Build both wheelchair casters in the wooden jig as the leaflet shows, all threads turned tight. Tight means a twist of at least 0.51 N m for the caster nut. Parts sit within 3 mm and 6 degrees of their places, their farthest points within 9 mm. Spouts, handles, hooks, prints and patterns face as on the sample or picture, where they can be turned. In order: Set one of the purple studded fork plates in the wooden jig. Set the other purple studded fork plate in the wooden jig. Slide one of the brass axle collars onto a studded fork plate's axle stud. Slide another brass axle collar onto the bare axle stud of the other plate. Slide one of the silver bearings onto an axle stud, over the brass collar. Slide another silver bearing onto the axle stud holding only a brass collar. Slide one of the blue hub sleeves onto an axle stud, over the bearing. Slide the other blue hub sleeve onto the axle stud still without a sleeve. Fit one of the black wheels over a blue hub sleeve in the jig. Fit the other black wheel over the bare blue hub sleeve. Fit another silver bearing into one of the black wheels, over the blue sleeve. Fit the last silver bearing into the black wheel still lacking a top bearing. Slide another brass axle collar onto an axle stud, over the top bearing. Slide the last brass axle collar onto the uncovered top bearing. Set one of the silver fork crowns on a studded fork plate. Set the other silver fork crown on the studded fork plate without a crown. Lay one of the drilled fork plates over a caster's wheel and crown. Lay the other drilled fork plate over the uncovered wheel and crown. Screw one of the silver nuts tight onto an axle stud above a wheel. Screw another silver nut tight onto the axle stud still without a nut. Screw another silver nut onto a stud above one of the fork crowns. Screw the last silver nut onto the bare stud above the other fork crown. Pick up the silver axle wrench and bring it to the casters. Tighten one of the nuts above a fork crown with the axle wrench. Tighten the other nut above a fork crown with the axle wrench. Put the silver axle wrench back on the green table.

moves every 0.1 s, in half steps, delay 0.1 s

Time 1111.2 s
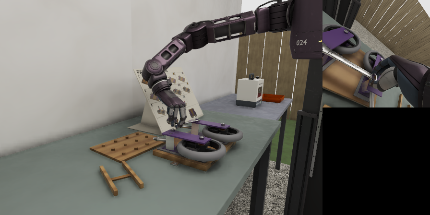C512 R517552428503600498572497431011t512527604i519552605m506549605r492536547l482535543e539475480

hold
Rm499495498
hold
hold
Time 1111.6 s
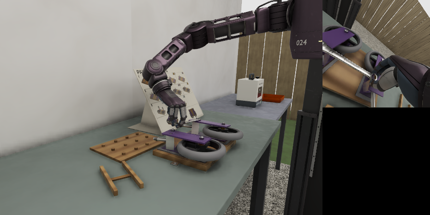C512 R517552428503600498572497431011t512527604i519552605m506549605r492536547l482535543e539475481

hold
hold
R504498500
R504498498
R503498494
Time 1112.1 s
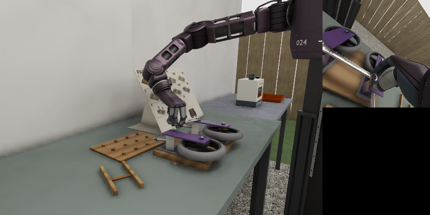C512 R517552428503600498572497431010t512527604i519552605m505549605r492536547l482535543e539475481

R503498494
R504498496
hold
hold
